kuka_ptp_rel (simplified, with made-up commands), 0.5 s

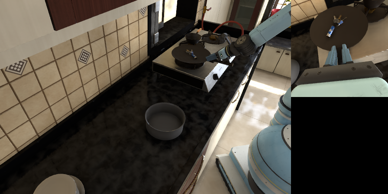R joints -69 4 3 134 -96 28 -59, 425 492 222, 63 46 -63, 59 -81 0, 20. Camera -563 1051 825, 75 -13 -65, -17 -99 0

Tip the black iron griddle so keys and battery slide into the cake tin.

PTP_REL {A1 0.03, A2 -0.17, A3 0.04, A4 -0.10, A5 0.17, A6 -0.03, A7 -0.23}
GRIP(0.0)
